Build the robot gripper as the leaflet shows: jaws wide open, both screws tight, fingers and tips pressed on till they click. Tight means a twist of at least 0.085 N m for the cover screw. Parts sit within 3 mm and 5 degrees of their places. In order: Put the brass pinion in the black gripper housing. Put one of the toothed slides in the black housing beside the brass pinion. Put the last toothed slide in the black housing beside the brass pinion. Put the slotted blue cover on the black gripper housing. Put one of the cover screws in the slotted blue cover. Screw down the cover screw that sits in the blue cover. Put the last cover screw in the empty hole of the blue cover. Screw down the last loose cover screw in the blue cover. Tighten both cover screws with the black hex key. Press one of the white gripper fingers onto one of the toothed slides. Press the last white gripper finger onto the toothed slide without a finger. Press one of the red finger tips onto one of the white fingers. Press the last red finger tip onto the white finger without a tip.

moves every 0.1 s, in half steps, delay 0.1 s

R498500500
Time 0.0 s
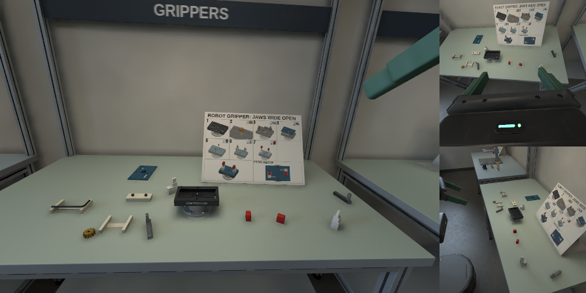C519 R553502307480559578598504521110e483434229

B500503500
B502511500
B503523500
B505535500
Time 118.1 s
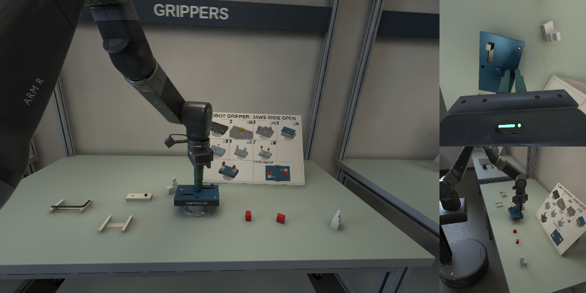C519 R484583394500600500474500597009e450462335

R498498499500604500500
R498498499500604500500
R498498499500604500500
R500498500500598498515
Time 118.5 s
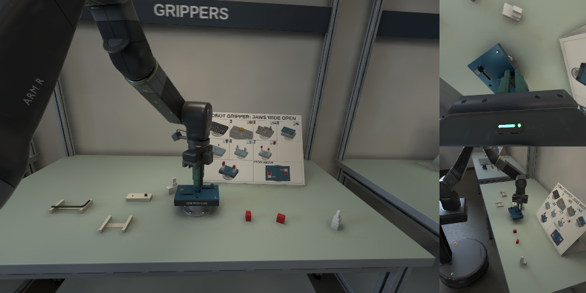C519 R484583394500600500551500586010e450462335

R500498500500560498509
R500498500502520500500
R500498500502504500500
hold
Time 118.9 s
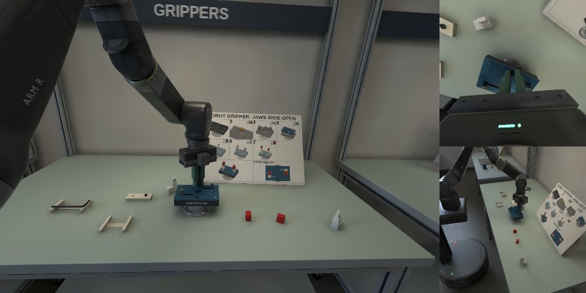C519 R484583394500600500584500554014e450462335

hold
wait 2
R500488498
R495474497500498500505
R483452498500492500500
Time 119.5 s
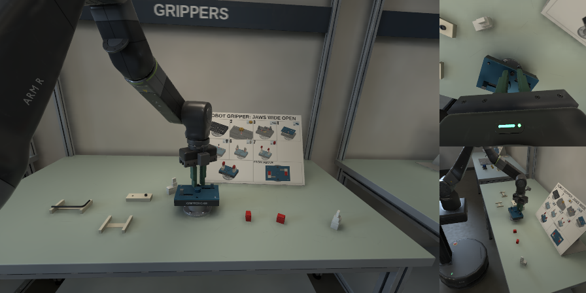C519 R484583394500600500584500554018e449461335

R465440501500484500507
R433452503500476500500
R404474504500470500512
R392496505500468500500
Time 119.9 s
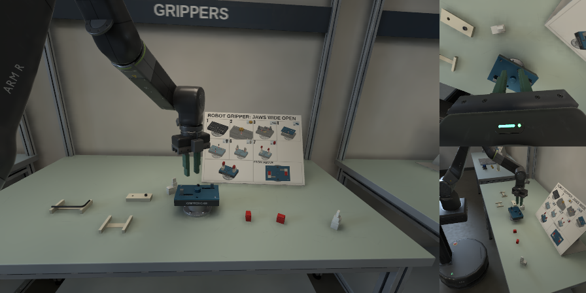C519 R476572395500600500578500563025e444456329

R392510505500468500500
R396528506500470500500
R402540504500472502500
R422552503500474502500
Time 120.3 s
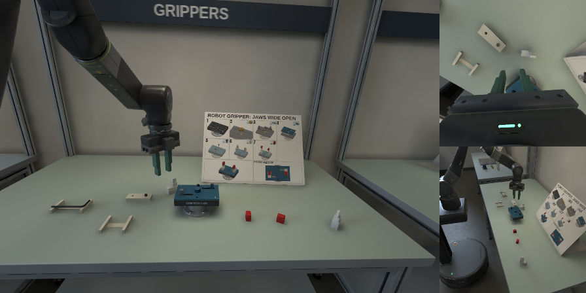C519 R453574396501600500560499580030e432454329

R445554502500480500505
R469544500500488500500
R489526499500494502500
R498512499500496502500
